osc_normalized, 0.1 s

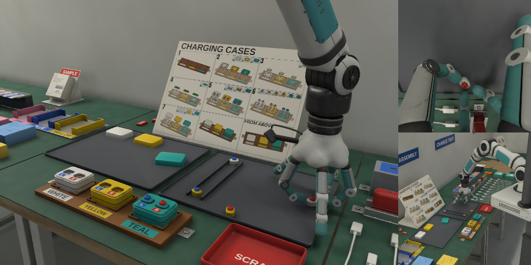R 675 -68 13, -1 0 -100, 85 -52 0, 30, tips 0 -23 133, 112 -36 130, 13 19 133, -13 18 133, -113 -37 129. Base. Camera 136 -395 370, 57 74 -35, 79 -61 2

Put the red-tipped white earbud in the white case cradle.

[0.000, 0.000, 0.000, 0.000, 0.000, 0.000, 0.62, 0.000, 0.000, 0.000, 0.000, 0.000, 0.000, 0.000, 0.000, 0.000, 0.000, 0.000, 0.000, 0.000, 0.000, 0.000, 0.000, 0.000, 0.000]
